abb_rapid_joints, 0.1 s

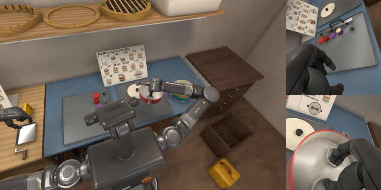R joints 114 69 -94 133 69 -97 90, 400 -295 207, 0 1 -100, 87 -49 0, 32, tips 15 24 124, 24 70 125, 7 71 125, -10 43 56, -22 41 51. L joints 100 85 -69 89 124 -98 -56, 368 446 271, 0 0 -100, -34 94 0, 18, tips 15 -23 124, 15 -70 125, 6 -44 74, -10 -40 66, -22 -40 59. Torso joints 261. Base. Camera -168 30 985, 57 -26 -78, -36 -93 5
T_ROB_R: MoveAbsJ [114.4,69.2,-93.8,133.5,68.8,-97.1,90.3], vmax, fine, tool0;
T_ROB_R: g_MoveTo 32.0;
T_ROB_R: Set_thumb [14.8,23.6,123.8];
T_ROB_R: Set_index [23.6,70.4,125.3];
T_ROB_R: Set_middle [6.7,70.8,125.1];
T_ROB_R: Set_ring [-9.9,43.0,55.5];
T_ROB_R: Set_little [-21.7,41.3,50.8];
T_ROB_L: MoveAbsJ [100.1,84.9,-69.4,88.9,123.8,-98.1,-55.5], vmax, fine, tool0;
T_ROB_L: g_MoveTo 18.4;
T_ROB_L: Set_thumb [15.0,-23.5,124.1];
T_ROB_L: Set_index [14.9,-70.1,124.9];
T_ROB_L: Set_middle [6.4,-43.7,74.3];
T_ROB_L: Set_ring [-9.5,-39.9,65.7];
T_ROB_L: Set_little [-21.5,-39.5,59.2];
Set_torso [260.5];
Set_base [0.0,0.0,0.0];

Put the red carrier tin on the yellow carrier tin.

T_ROB_R: MoveAbsJ [116.3,74.0,-93.7,128.7,68.9,-103.7,91.5], vmax, fine, tool0;
T_ROB_R: g_MoveTo 17.6;
T_ROB_R: Set_thumb [17.1,45.7,117.1];
T_ROB_R: Set_index [22.5,58.8,122.3];
T_ROB_R: Set_middle [5.9,60.1,121.3];
T_ROB_R: Set_ring [-10.0,43.3,55.3];
T_ROB_R: Set_little [-21.3,41.3,50.9];
T_ROB_L: MoveAbsJ [100.2,84.9,-69.3,89.0,123.8,-98.2,-55.5], vmax, fine, tool0;
T_ROB_L: g_MoveTo 18.2;
T_ROB_L: Set_thumb [15.0,-22.9,124.8];
T_ROB_L: Set_index [14.8,-69.7,124.8];
T_ROB_L: Set_middle [6.3,-43.0,73.6];
T_ROB_L: Set_ring [-9.5,-39.8,65.7];
T_ROB_L: Set_little [-21.2,-39.6,58.7];
Set_base [0.0,-0.2,0.0];
